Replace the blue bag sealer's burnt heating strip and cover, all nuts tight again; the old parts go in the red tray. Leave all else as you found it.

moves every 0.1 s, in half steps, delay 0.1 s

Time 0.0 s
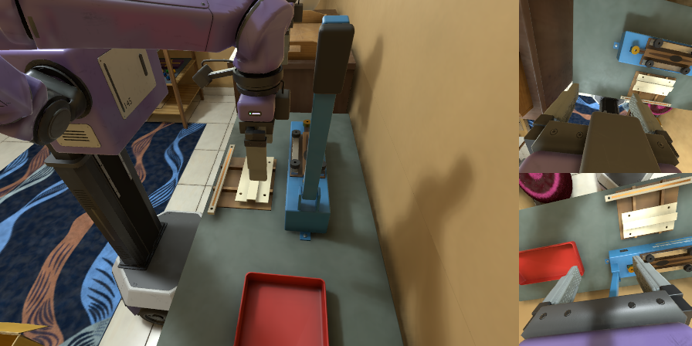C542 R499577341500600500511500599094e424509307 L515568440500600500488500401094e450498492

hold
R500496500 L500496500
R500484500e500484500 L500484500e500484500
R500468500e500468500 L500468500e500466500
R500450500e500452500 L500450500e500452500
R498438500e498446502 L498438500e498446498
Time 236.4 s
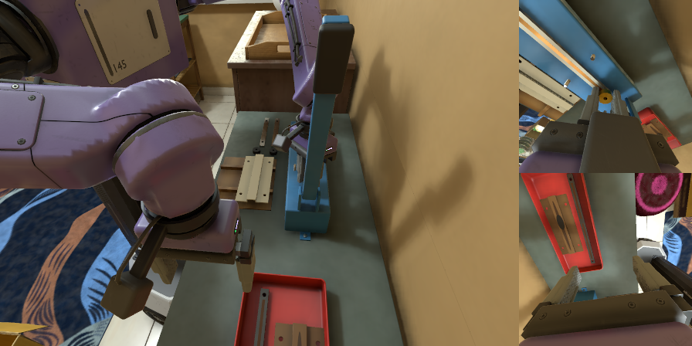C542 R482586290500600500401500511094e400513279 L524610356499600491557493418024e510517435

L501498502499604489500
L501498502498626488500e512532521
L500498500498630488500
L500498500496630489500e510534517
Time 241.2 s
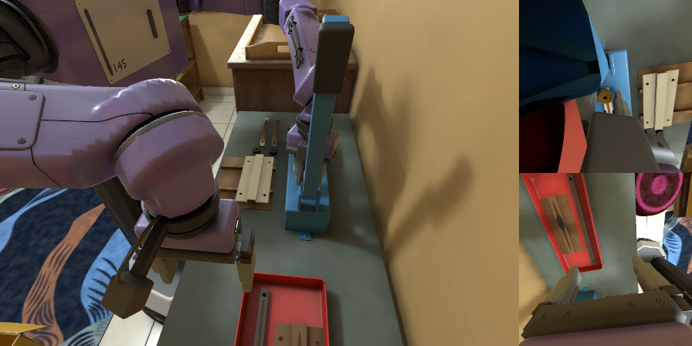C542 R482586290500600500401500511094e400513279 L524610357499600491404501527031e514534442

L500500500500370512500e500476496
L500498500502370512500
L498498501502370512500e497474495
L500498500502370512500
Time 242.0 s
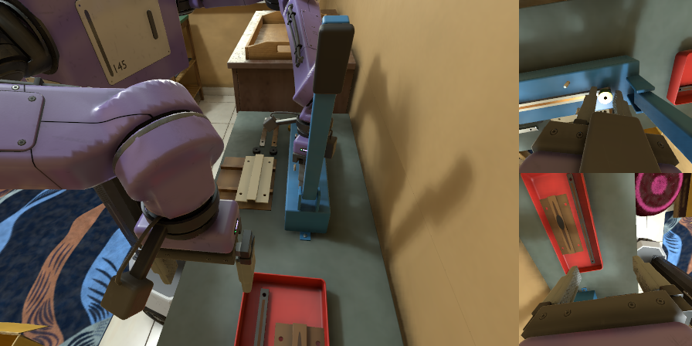C542 R482586290500600500401500511094e400513279 L524610356498600490475490404031e513524439

L501498502502370512500e492470486
L500500500501370511500
L500500500501384511468e490472487
L500500500499460503500
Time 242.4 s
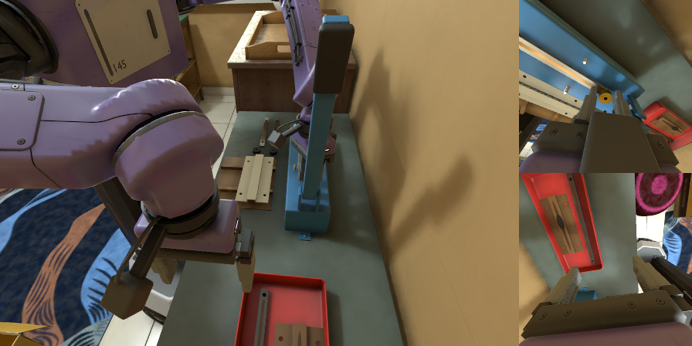C542 R482586290500600500401500511094e400513279 L524610356499600491551493414024e511518436

L500500500500546496500e506518510
L500500500499608489500
L500500500498630488500
L500500500495636487500e511534519
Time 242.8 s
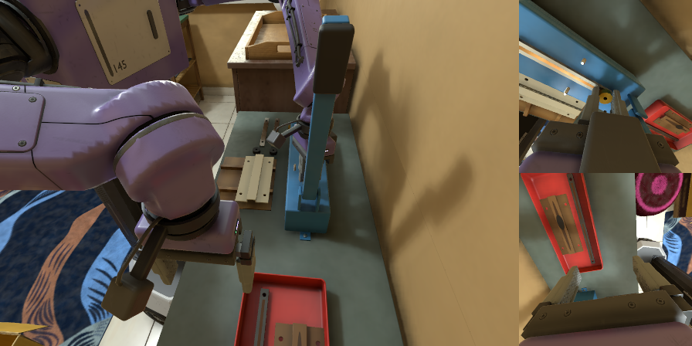C542 R482586290500600500401500511094e400513279 L524610356498600492510492401024e512522437

L500500500495638487500
L500500500496638489500e509538520
L500500500496636489500
L500500500496636489500e507532517
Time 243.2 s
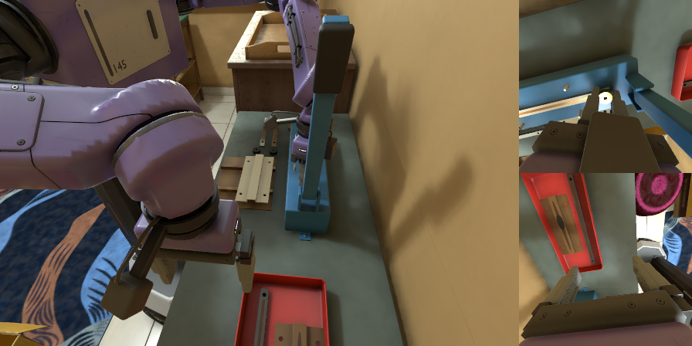C542 R482586290500600500401500511094e400513279 L524610356499600491433493427024e513527440

L500500500498636488500e503532514
L498500501498636488500
L499500503498636488500e502530512
L501500502498636488500
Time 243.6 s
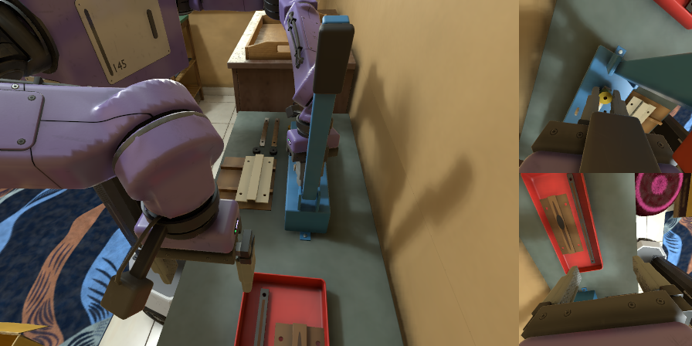C542 R482586290500600500401500511094e400513279 L524610356498600490400498500024e514533442

L501500502499636487500e499528507
L501500502498636485500
L501500502497636483500e499526507
L500500500496636484500
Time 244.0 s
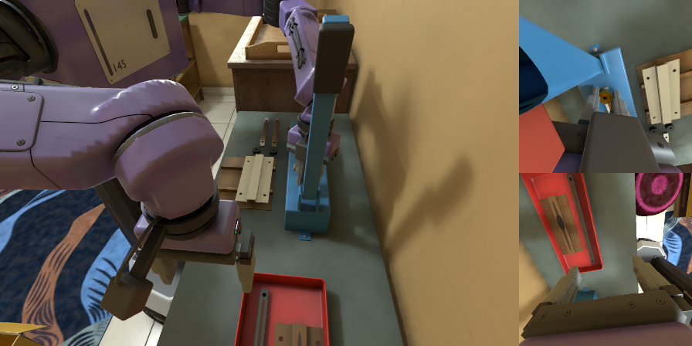C542 R482586290500600500401500511094e400513279 L524610356497600491433505574024e514537442

L500500500496636484500e499528510
L500500500496638484500
L500500500494638485500e499526510
L500500500495638487500
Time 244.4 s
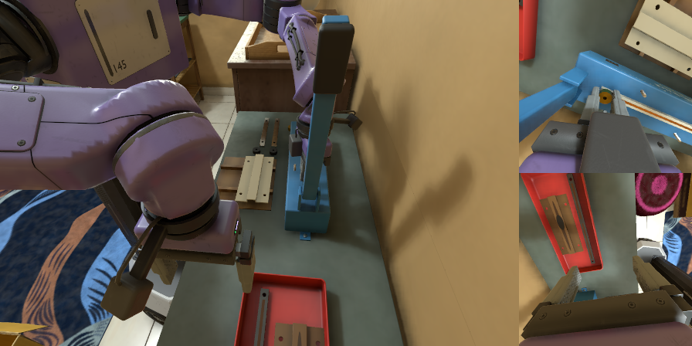C542 R482586290500600500401500511094e400513279 L524610356499600492510508599024e513541443

L500500500496630489500e498522508
L500500500495590491500
L498500501496548497500
hold
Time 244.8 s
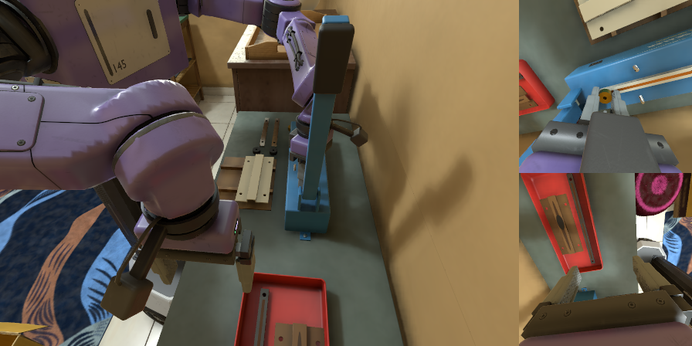C542 R482586290500600500401500511094e400513279 L524610356500600491564507577024e513544444

hold
L500500500498502501500
L500500500497506499500
L500500500497526499500
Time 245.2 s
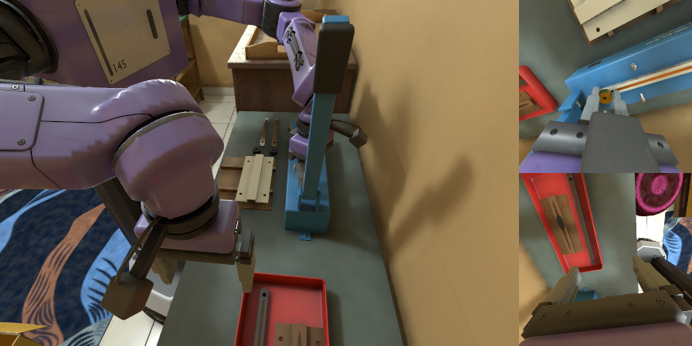C542 R482586290500600500401500511094e400513279 L524610356499600491565507575024e513544444

L500500500498546497500
L500500500498542497500e498512505
L500500500497526499500
hold
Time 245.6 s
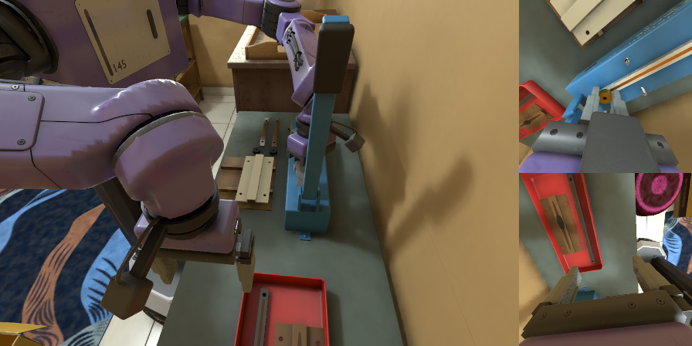C542 R482586290500600500401500511094e400513279 L524610356500600491580505560023e513545444

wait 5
L498502501
hold
hold
L498502501498456505510
L498502501499410510508e503488505
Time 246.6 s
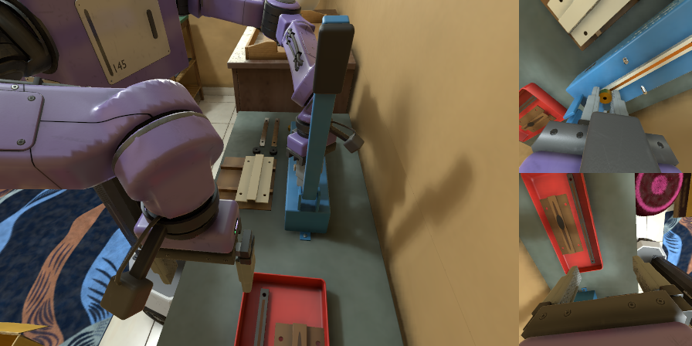C542 R482586290500600500401500511094e400513279 L524610356500600491580505559026e513545444

L501500502500378512500
L503498501501372513500e503482501
L500498500501370513500
L500498500501370513500e503482496
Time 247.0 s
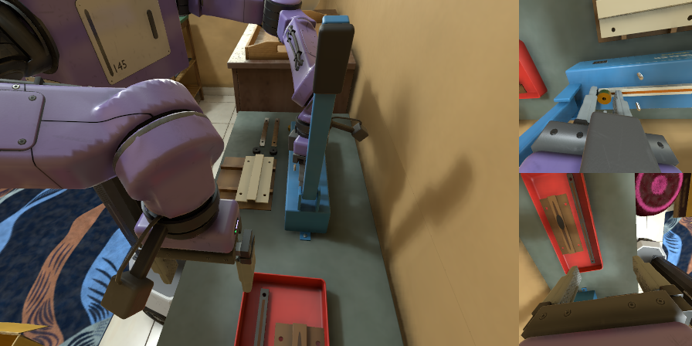C542 R482586290500600500401500511094e400513279 L524610357499600491522509597031e513541444

L500500500502368512500
L500500500502368512500e501482497
L500500500502368512500
L500500500501370513500e502480495
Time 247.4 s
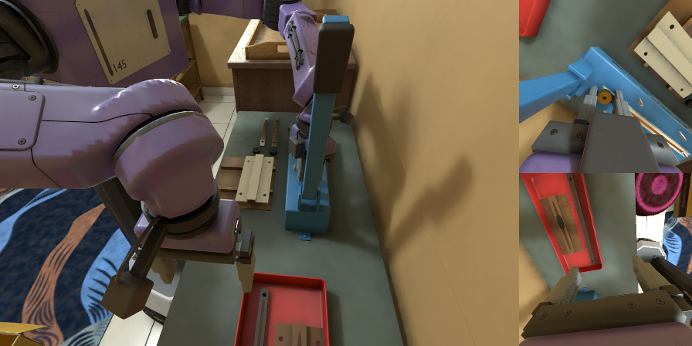C542 R482586290500600500401500511094e400513279 L524610357499600491445507583031e514538443

L500498500501370513500e502480495
L500500500502370512500
L500498500502368512500e500476491
L500498500501368511500
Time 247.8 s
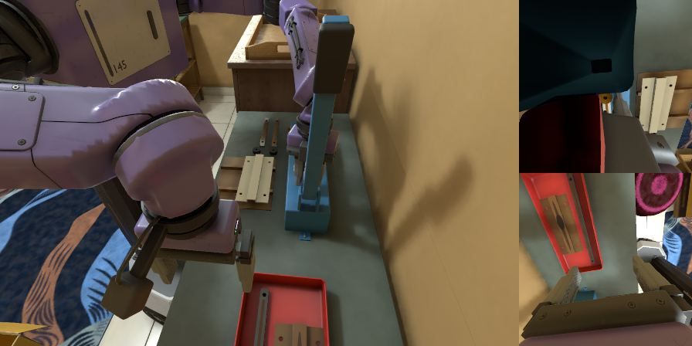C542 R482586290500600500401500511094e400513279 L524610357499600491402500519031e514533442

L500500500502370512500e497476495
L500500500501370513500
L500500500501370513500e497474490
L501500502502368512500e496474493
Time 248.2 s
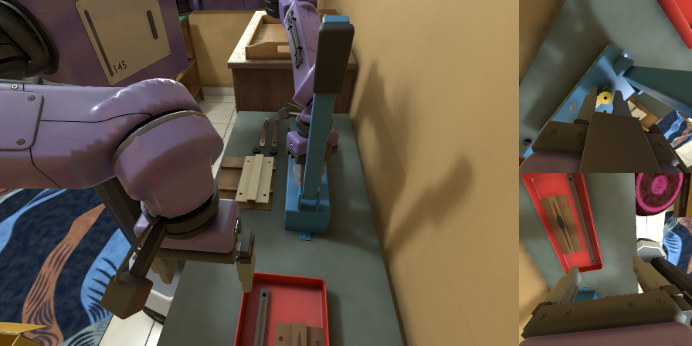C542 R482585290500600500401500511094e400513279 L524610356499600490418493443031e513528440

L498498501502368512500
L500498500501368513500e496474489
L500498500500370512500
L500500500500370512500e493470488
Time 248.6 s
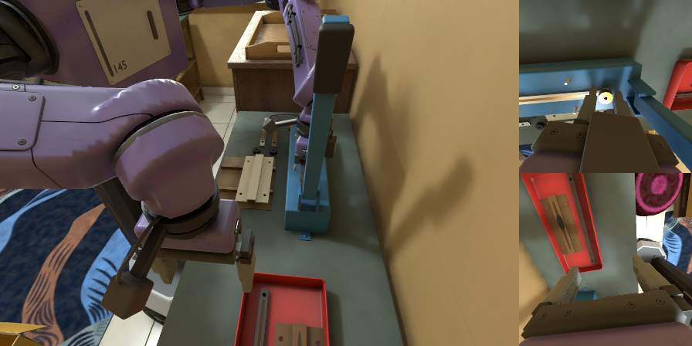C542 R482586290500600500401500511094e400513279 L524610357499600491485490402031e512523439

L500500500502370512500
L500500500501384511469e491476484
L500498500500458504500
L498500501500542496500
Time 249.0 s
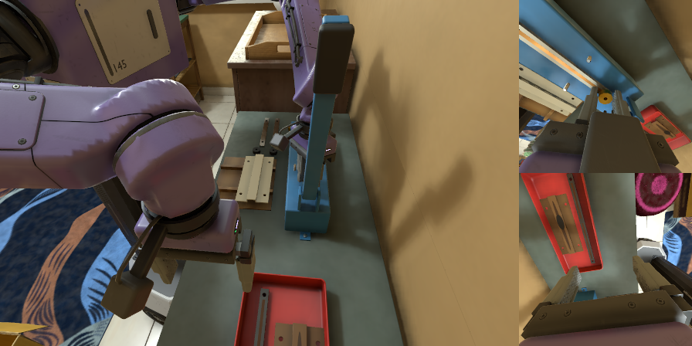C542 R482586290500600500401500511094e400513279 L524610357499600491556493417024e511519436

L501500502497602490500e511528515
L499500503500490500500
hold
hold
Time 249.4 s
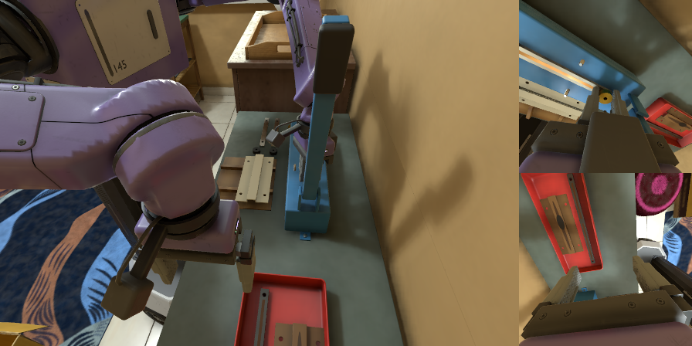C542 R482586290500600500401500511094e400513279 L524610356498600491540493409024e511519436

hold
hold
L501500502496532497500e506512510
L502500503497560495500
